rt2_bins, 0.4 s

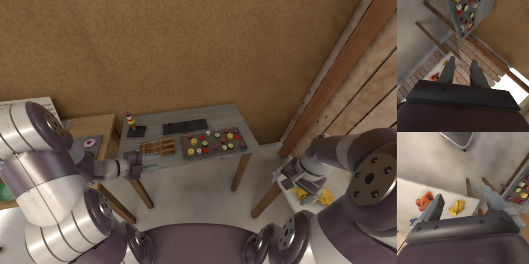R 247 -306 385, 0 0 -100, 76 65 0, 94. L 372 179 355, 52 -67 -52, 61 -12 78, 36. Base. Camera 20 1 910, 68 1 -73, 1 -100 0

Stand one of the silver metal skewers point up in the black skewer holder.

0 125 126 128 128 128 128 0 125 126 129 128 127 128 156 145 139 124
